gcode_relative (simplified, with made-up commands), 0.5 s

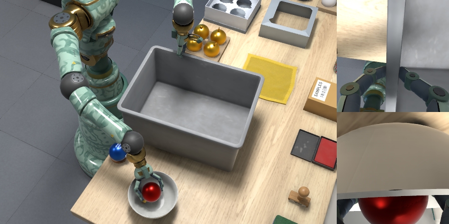R 555 -502 942, 53 -37 -76, 56 83 0, 53, tips 0 -32 96, 0 31 97. L 437 -57 1079, 0 0 -100, 8 -100 0, 6, tips 0 9 96, 0 -8 96. Camera 834 -908 2036, -28 52 -81, 89 46 -1

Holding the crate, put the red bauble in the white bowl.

T1 G91 G1 X-0.7 Y-0.2 Z-7.8 A0.1 B0.0 C-0.1 S59.7
T1 M100 (thumb) 0.0 -16.9 0.9
T1 M100 (index) 0.0 23.8 2.3
T2 G91 G1 X0.0 Y0.0 Z0.0 A0.0 B0.0 C0.0 S0.0
